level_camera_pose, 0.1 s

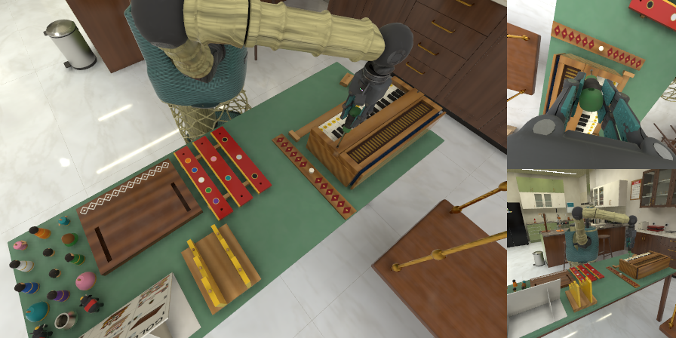R 298 574 507, 0 100 1, -63 -1 78, 30. Base. Camera 890, -1 87 49, 100 1 0
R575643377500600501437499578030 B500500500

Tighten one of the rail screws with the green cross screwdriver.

R574644377500600500437500578000
